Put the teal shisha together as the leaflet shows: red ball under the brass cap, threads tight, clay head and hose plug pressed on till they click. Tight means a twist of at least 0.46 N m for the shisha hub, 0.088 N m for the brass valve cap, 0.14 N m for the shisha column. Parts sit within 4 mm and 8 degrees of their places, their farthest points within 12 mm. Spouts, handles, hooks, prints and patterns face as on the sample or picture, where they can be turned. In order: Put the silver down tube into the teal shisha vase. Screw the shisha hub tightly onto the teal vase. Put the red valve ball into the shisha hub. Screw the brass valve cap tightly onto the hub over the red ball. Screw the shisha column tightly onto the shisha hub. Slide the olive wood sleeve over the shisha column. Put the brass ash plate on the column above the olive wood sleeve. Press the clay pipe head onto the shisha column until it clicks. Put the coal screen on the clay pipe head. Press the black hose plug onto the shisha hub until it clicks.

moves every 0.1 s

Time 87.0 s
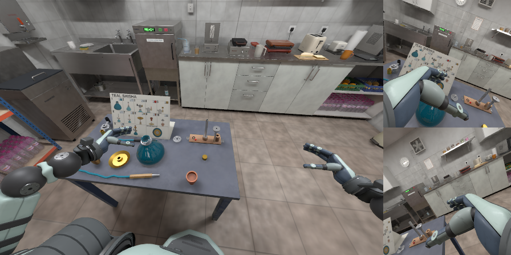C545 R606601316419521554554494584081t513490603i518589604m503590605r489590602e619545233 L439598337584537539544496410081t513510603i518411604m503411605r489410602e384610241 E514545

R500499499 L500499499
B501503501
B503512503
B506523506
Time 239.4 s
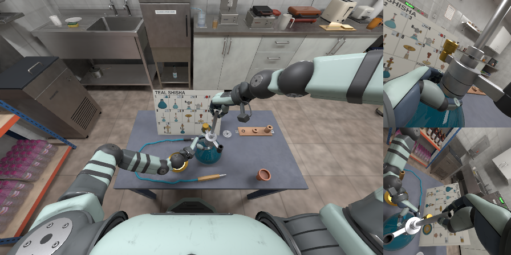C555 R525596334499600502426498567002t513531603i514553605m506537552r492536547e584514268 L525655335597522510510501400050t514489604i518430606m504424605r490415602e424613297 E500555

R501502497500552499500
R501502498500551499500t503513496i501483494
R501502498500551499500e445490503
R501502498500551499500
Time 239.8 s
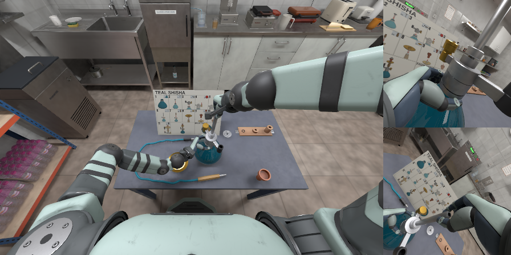C555 R525596334501600501493499600002t516530604i513553605m506537552r492536547e564506265 L525655335597522510510501400050t514489604i517430606m504424605r490415602e425613297 E500555

R502501499500552500500e449505515
R502501499501552500500t499514495
R503502499501552500500e452515519
R503501499500550499500e460521526
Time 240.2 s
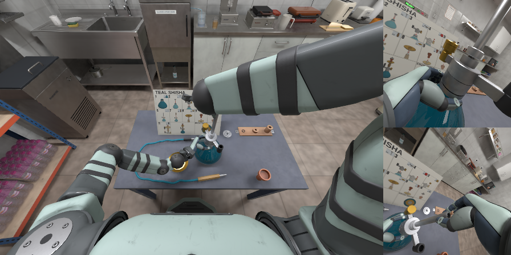C555 R525596334501600501564499577003t517529605i513551605m506537552r492536547e543509271 L525655335597522510510501400050t514489604i517430606m504424605r490415602e425613297 E500555

R503501499500541499500
R503502499500530500500t498516494
R503501499500517500500
hold
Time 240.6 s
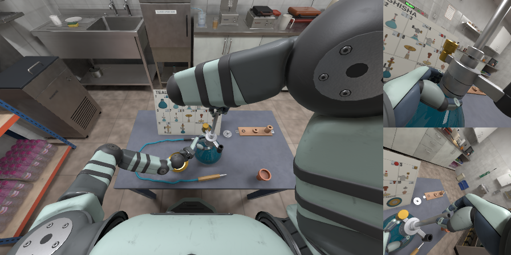C555 R525596334501600500591499541003t516528605i513551605m506537552r492536547e534515277 L525655335597522510510501400050t514490604i517430606m504424605r490415602e425613297 E500555

hold
R503502498t499513495i502490496
Rt500505499i501497499
Rt500499500i500501500
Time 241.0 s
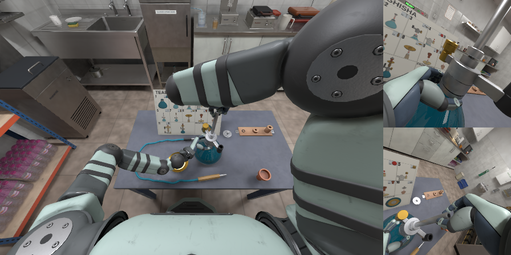C555 R525596334501600500592499540004t515528605i513551605m506537552r492536547e533515277 L525655335597522510510501400050t514490604i517430606m504424605r490415602e425613297 E500555

hold
Ri500501500
Rt499500500i500501500
R502500499t500498500i500503500
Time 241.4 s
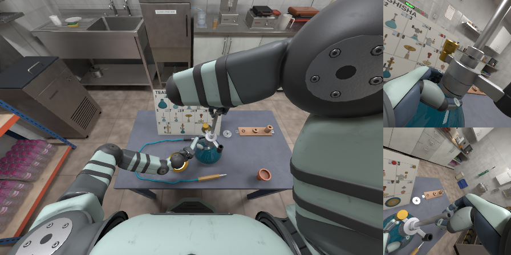C555 R525597334501600499592499540007t516525605i513552605m506537552r492536547e533515277 L525655335597523510510501400050t514490604i517430606m504424605r490415602e425613297 E500555

Rt499493499i500507500m500499503r500499502
Rt498489499i500509500m500499505r500498505
Rt497492499i499507500m499500506r500498505
Rt498497500m499500505r500499505
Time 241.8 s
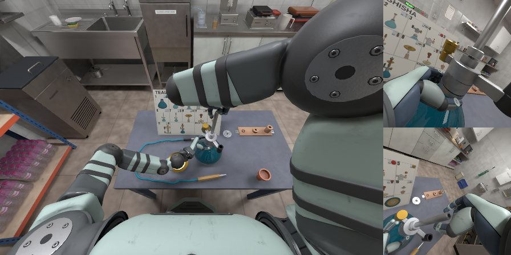C555 R525597334501600499592499540020t514516604i513561605m506536557r492534551e533515277 L525655335597523510510501400050t514490604i518430606m504424605r490415602e424613297 E500555

Rm500500505r500499504
hold
Rm500500502r500500502
R502500499500499500500
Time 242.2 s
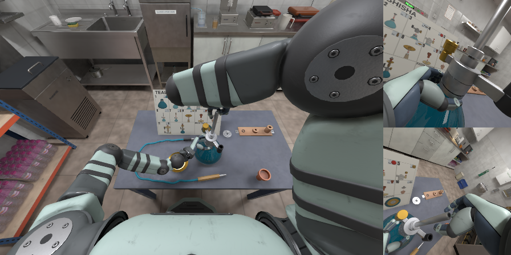C555 R525597334501600499592499540020t513516604i512562605m505536562r492534555e533515277 L525655335597522510510501400050t514490604i517430606m504424605r490415602e424613297 E500555

R502499499500494501500
R502499498501490501500
R502498497501488501500
R503498498501484501500
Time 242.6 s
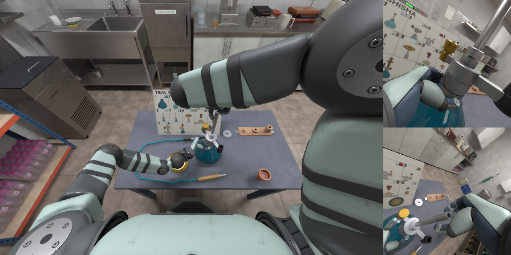C555 R525596334501600500586499551020t513516604i512562605m505536562r492534556e536513275 L525655335597522510510501400050t514489604i517430606m504424605r490415602e424613297 E500555

R502499499500469501500
R501500499499454501500e545488491
R502500498500448501500
R502500498500447501500
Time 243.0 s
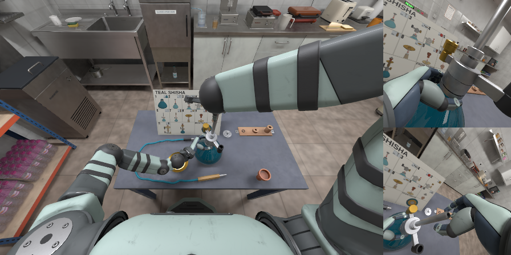C555 R526596334499600500541500591020t513516604i512562605m505536562r492534556e554508271 L525655335597522510510501400050t514490604i518430606m504424605r490415602e425613297 E500555

R501500499500446500500
R500499500500446500500
R500500499500445500500
R500500499500446500500
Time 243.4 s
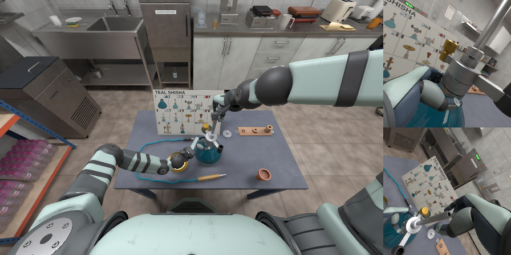C555 R525596334499600499462500592020t513516604i512562605m505536562r492534556e581513270 L525655335597523510510501400050t514490604i518430606m504424605r490415602e424613297 E500555

R500499499500446500500
R500499500500446500500e524525515
R500499499500446500500
R499499499500445500500
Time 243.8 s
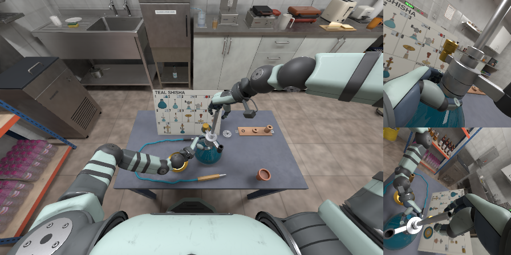C555 R525596334500600499407500536020t513516604i512562605m505536562r492534556e592523276 L525655335597523510510501400050t514490604i518430606m504425605r490415602e424613297 E500555

R499500499500446500500
R499500499500446500500
R500500498500446500500
R500499498500447500500
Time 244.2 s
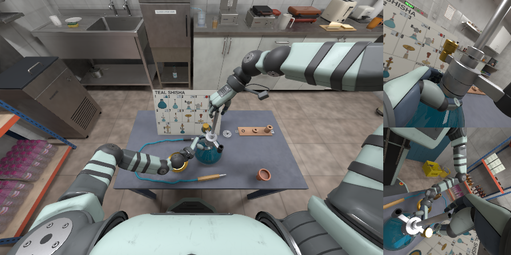C555 R526596334500600500410501456020t513516604i512562605m505536562r492534556e580525287 L525655334597523510510501400050t514490604i518430606m504425605r490415602e424613297 E500555

R500499498500447500500
R499500498499446500500
R499500498499446500500
R500499498500446500500
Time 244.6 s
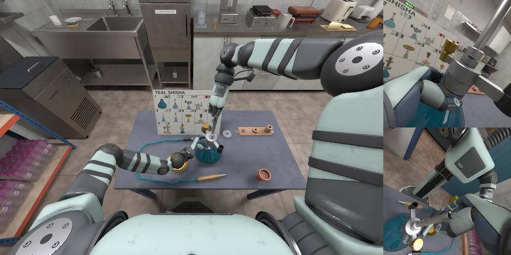C555 R526596334500600500471500404020t513516604i512562605m505536562r492534556e560527294 L525655334597522510510501400050t514490604i518430606m504425605r490415602e424613296 E500555

R501499498500447500500
R500499498500448499500 Li501515498m499509500
R500499498500458500500
R500499498500470500500
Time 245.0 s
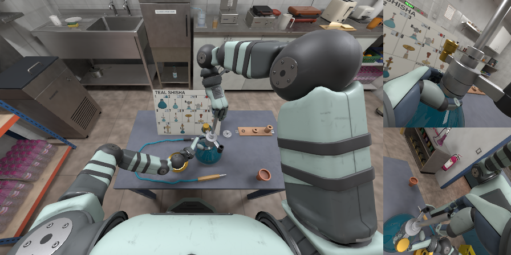C555 R526596334501600500543500410020t513516604i512562605m505536562r492534556e540527293 L525654334597522509510501400050t514489605i518429606m504424605r490415602e425613296 E500555

R501500499500484500500e487503499
hold
R501500499
hold
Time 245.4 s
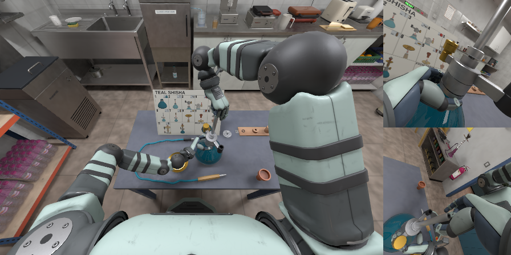C555 R526596334501600500556500417020t513516604i512562605m505536562r492534556e536527292 L525655334597522510510501400050t514490604i518430606m504424605r490415602e424613296 E500555

Rt500502500
Rt500505500i500496500
R500500499501500501500
Rt499504500
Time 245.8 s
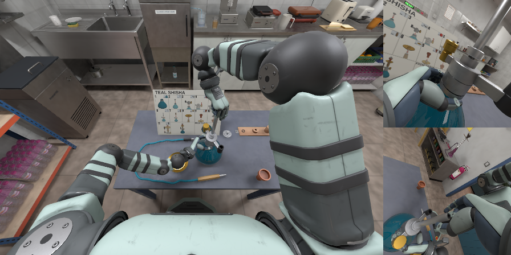C555 R526596334500600501556501417015t513520604i512560605m505536562r492534556e537527292 L525655334597522509510501400050t514490604i518430606m504424605r490415602e424613296 E500555

Rt500504500i500496500
Rt500504500
Rt500504500i500496500
Rt500504500i500496500
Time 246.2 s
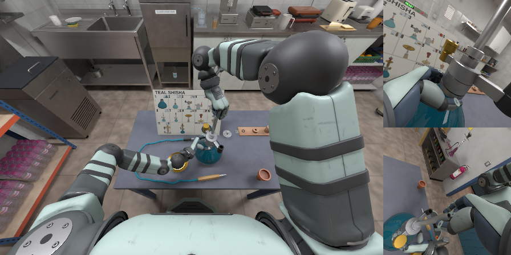C555 R526596334500600501556501417009t513524604i513556605m505536562r492534556e536527292 L525655334597522509509501400050t514490604i518430606m504424605r490415602e424613297 E500555

Rt500504500
Rt500502500i500496500
R500500499500502500500t500499500i501496500
R501500498500511500500i501496500
